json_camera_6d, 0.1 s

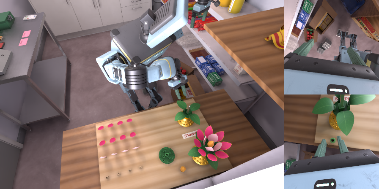R 251 6 950, 36 85 39, -83 48 -28, 36. L 370 -478 997, 7 59 81, -76 56 -34, 110. Base. Camera 890, -7 -59 -81
{"right": {"position": [0.251, 0.006, 0.950], "rotation": [0.421, 0.223, -0.879, -0.834, 0.477, -0.278], "gripper": 0.036}, "left": {"position": [0.370, -0.478, 0.997], "rotation": [0.649, 0.586, -0.485, -0.757, 0.557, -0.341], "gripper": 0.110}, "base": [0.000, 0.000, 0.000]}

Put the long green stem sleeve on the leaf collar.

{"right": {"position": [0.254, 0.017, 0.955], "rotation": [0.421, 0.226, -0.879, -0.834, 0.477, -0.277], "gripper": 0.036}, "left": {"position": [0.369, -0.478, 0.998], "rotation": [0.649, 0.586, -0.485, -0.757, 0.557, -0.341], "gripper": 0.110}, "base": [0.000, 0.000, 0.000]}
